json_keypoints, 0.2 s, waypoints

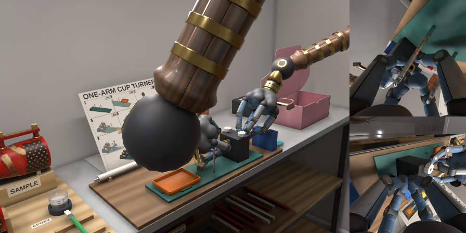R 506 -135 94, 4 70 -71, 73 46 50, 3, tips 0 -11 180, 10 0 180, 0 11 180, -11 0 181. L 512 -23 89, 1 -85 -52, 6 52 -85, 0, tips 0 30 179, 18 1 178, 0 26 114, -17 2 179. Base. Camera -145 686 515, 74 -59 -32, -63 -77 -5
{"right": {"points": [501.4, -219.1, 179.6, 497.9, -140.2, 88.5, 515.0, -129.5, 100.1], "thumb": [0.0, -11.5, 180.3], "index": [10.3, 0.0, 180.4], "middle": [-0.2, 11.4, 180.0], "ring": [-10.5, -0.1, 180.9]}, "left": {"points": [510.0, 79.8, 151.1, 512.3, -17.4, 80.1, 511.0, -27.8, 97.1], "thumb": [0.0, 30.1, 178.8], "index": [17.8, 0.6, 178.1], "middle": [-0.2, 25.8, 113.6], "ring": [-17.0, 2.4, 179.2]}, "base": [0.0, 0.0, 0.000]}

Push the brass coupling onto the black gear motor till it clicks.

{"right": {"points": [501.8, -217.9, 179.3, 499.3, -138.1, 89.2, 513.9, -128.9, 99.2], "thumb": [0.0, -4.5, 177.4], "index": [3.4, 1.9, 176.5], "middle": [0.8, 4.4, 176.2], "ring": [-1.6, -1.0, 176.1]}, "left": {"points": [518.8, 77.4, 150.8, 512.7, -19.4, 79.3, 513.4, -29.9, 96.3], "index": [14.1, 0.0, 179.2], "middle": [-0.2, 25.9, 113.4], "ring": [-18.0, -7.6, 177.2]}, "base": [-0.1, 0.0, 0.000]}
